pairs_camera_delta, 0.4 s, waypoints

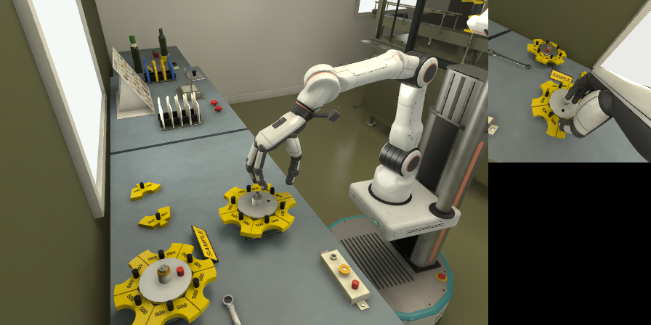R 92 52 920, 5 91 40, -98 12 -17, 55, tips 22 29 176, 30 105 178, 5 104 178, -18 105 172, -39 108 155. Camera 700, -3 -84 -55

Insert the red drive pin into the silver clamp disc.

position x=+5 y=-1 z=+1 rotation rx=-0.4 ry=+0.4 rz=-0.5 grip=+1 thumb thumb_x=+0 thumb_y=-1 thumb_z=+0 index index_x=+0 index_y=+0 index_z=+0 middle middle_x=+0 middle_y=+0 middle_z=+0 ring ring_x=+0 ring_y=-1 ring_z=+0 little little_x=+0 little_y=+0 little_z=+0
